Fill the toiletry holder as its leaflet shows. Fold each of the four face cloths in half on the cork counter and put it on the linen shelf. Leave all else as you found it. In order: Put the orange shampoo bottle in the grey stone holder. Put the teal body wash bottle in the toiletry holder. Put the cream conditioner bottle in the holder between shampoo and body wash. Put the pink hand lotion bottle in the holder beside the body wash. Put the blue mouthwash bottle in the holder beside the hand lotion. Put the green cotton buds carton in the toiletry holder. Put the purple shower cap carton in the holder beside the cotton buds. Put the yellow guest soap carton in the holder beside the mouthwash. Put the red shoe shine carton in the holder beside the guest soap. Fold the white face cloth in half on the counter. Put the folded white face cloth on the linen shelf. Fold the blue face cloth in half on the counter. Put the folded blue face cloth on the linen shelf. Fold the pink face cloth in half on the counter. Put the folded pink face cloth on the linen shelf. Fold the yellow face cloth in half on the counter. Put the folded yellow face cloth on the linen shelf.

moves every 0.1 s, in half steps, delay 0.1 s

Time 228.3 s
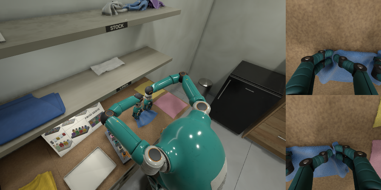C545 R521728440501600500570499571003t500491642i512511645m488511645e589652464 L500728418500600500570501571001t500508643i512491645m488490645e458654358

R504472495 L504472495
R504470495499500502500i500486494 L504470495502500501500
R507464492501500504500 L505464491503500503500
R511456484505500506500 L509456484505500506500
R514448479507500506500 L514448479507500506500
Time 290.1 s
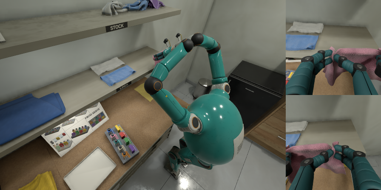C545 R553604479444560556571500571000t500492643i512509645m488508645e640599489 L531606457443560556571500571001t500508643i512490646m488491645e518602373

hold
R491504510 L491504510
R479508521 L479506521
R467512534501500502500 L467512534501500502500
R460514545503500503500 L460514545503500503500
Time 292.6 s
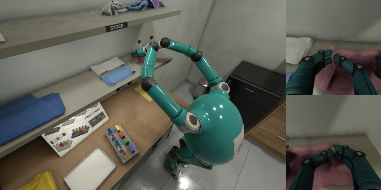C545 R509625525440553560571500571000t500492643i512509645m488508645e614620492 L487625503440553560571500571001t500508643i512490646m488491645e515620398

R473514528 L474516526
R473516528 L476514526
R474514526 L474514526
R476512524 L474514526
R480510519 L479512521
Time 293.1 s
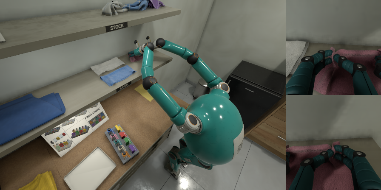C545 R502628532440553560570500571000t500492643i512509645m488508645e607624488 L480629510440554559571500571001t500508643i512490646m488491645e518624404

R485508515 L485506515502500501500
R491504508 L491504508
hold
R500500500 L500500500
hold
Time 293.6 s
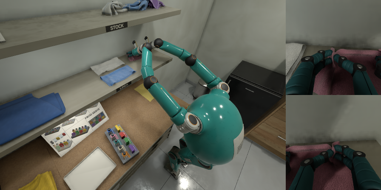C545 R500629534440553560570500571000t500492643i512509645m488508645e604625486 L478630512440553560571500571001t500508643i512490646m488491645e519625406

hold
R498502501 L499502502
R497504503 L497504503
R497508503 L497508503
R496510505t500515493i500487494m500488495 L496510505t500485492
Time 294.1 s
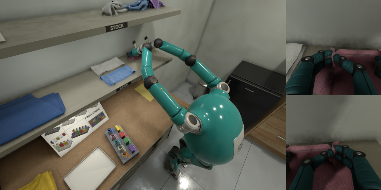C545 R500630534440553560570500571000t500492643i512509645m488508645e603626486 L478631512440553560571500571001t500508643i512490646m488491645e519625407

Rt500513494i500488495m500489496 L495508503t500486493i500513495m500511495
R499504504m500490496 L496504499t500487494i500512495
R503502505t500509496i500492497m500493497 L495502496t500491496i500509496m500507497
Rt500499500i500499499m500501500 Lt500500499i500501499m500500499
R503502505t500494502i500504501m500506502 L494502498t500506501i500496500m500495501
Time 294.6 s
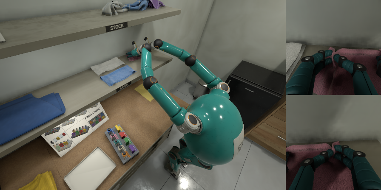C545 R500631535440553560570500571001t500491644i512510646m488508645e604626487 L477631512440553560571500571002t500509644i512490646m488491645e518626407

R503500505t500492502i500506501m500508502 L495502496t500509502i500494501m500493502
R503500505t500491502i500507501m500510502 L495502496t500509502i500493501m500491502
R503502505t500495500m500509501 L494502498t500507502i500494501m500490502
R503502505t500496500i500504500m500510501 L494502498t500503500i500496500m500490501
R503502505t500497500i500503500m500510501 Lt500503500i500496500m500489501
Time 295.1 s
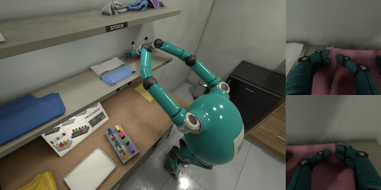C545 R501631536440553560570500571019t500482645i512517647m488517646e604626487 L476631511440553560571500571020t500520646i512482647m488483646e517626406

R503502505t500497500i500503500m500510501 L496502499m500490501
R503502505t500496500i500504500m500509500 L495502496t500504500i500496500m500490501
R501502504t500496500i500504500m500508500 Lm500491501
R501502504t500496500i500504500m500508500 L494502498t500504500i500496500m500491501
R503502505t500497500i500504500 L494502498t500503500
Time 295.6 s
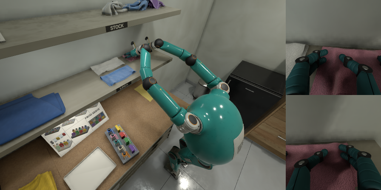C545 R501631537440553560570500571032t500476646i512522647m488527646e605626488 L475631511440553560571500571032t500524646i512477647m488473647e517626405

R503502505t500496500i500505500m500507500 L494504498t500504500i500496500m500492500
R502502507 L494504498
Rt500496500i500503500m500506501 L495502496t500503500i500496500
R501500504m500505501 L495502496
R501500504m500504501
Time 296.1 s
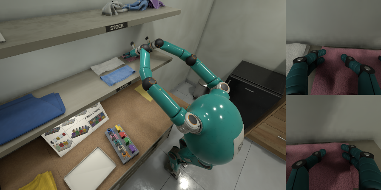C545 R502631538440553560570500571041t500471646i512528647m488530646e606626489 L474632510440553560571500571041t500529646i512472647m488469646e516626404

Lt500501500m500497501
Rm500503501
Rm500502501 Lm500498501
Rm500501501 Lm500499501
Lm500500501
R500496500m500500501 L498496501
R500488500 L498488499m500500501
R501478498 L501478498m500500501
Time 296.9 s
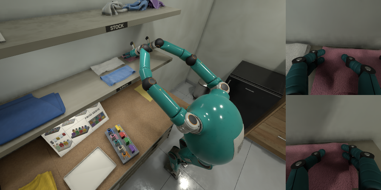C545 R502631539440553560571500571042t500470646i512528647m488531647e605626488 L474631510440553560570500571042t500529646i512471647m488469647e516625404

R504470495m500498500 L503470497m500502500
R509468492m500497499 L509468492m500503499
R512470489 L512470487
R523470479498500499500 L523470478498500499500
R534470468 L532470468497500497500
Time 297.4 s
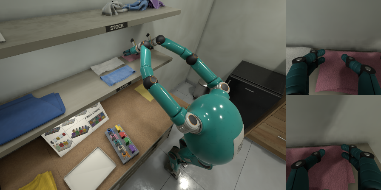C545 R504623536440553560570500571041t500470646i512528647m488528647e607622487 L476623507440553560571500571041t500529646i512471647m488471647e518621403

R542472462497500497500 L540472462
R543474460 L541474460497500497500
R541476460497500497500 L541476460497500497500
R541478460497500497500 L541476460497500497500
R546480457495500496500e540472507 L546480457497500497500
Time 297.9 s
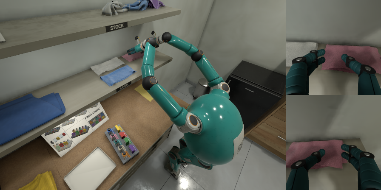C545 R516616526441556558570500571041t500470646i512528647m488528647e618615492 L486616497441556559571500571041t500529646i512471647m488472647e516616394

R551484454495500494500 L551482452497500497500
R554486451495500494500 L554486449495500494500
R556492450 L556492450495500494500
R557492448495500496500 L558492450495500496500
R559492448495500494500 L559492448495500496500
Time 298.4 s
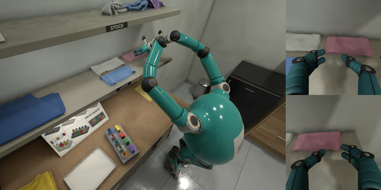C545 R530612513443559557570500571041t500470646i512528647m488528647e630610495 L501613483443560557571500571041t500529646i512471647m488472647e514611385

R557490448495500494500 L557490448495500494500e505478470
R554490451495500494500 L554492449495500494500
R545492459495500496500 L545492459495500496500
R534496470497500497500 L533496472
R517500486 L517498486499500498500
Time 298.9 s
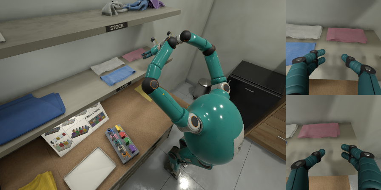C545 R544610500445564554570500571041t500470646i512528647m488528647e638606495 L515610471445563554571500571041t500529646i512471647m488472647e515607379

hold
hold
hold
R516502488499500498500 L516504488498500499500
R533506472497500497500 L534506475497500497500
